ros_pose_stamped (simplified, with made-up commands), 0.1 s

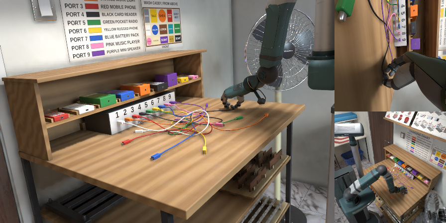R 205 575 796, 54 37 -76, -40 90 16, 18, tips 15 30 124, 24 65 125, 6 63 125. Base. Camera -947 7 1117, 75 61 -25, 61 -79 -8
pose: {position: {x: 0.2052, y: 0.5750, z: 0.7963}, orientation: {x: -0.168, y: 0.922, z: 0.143, w: 0.319}}
gripper: {position: 0.0184}
thumb: {thumb_x: 0.0147, thumb_y: 0.0302, thumb_z: 0.1242}
index: {index_x: 0.0239, index_y: 0.0647, index_z: 0.1252}
middle: {middle_x: 0.0062, middle_y: 0.0625, middle_z: 0.1253}
base: {forward: 0.0000, left: 0.0000, turn_left: 0.000}

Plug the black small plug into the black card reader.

pose: {position: {x: 0.2052, y: 0.5744, z: 0.7951}, orientation: {x: -0.168, y: 0.922, z: 0.142, w: 0.319}}
gripper: {position: 0.0106}
thumb: {thumb_x: 0.0154, thumb_y: 0.0333, thumb_z: 0.1242}
index: {index_x: 0.0239, index_y: 0.0602, index_z: 0.1252}
middle: {middle_x: 0.0062, middle_y: 0.0574, middle_z: 0.1253}
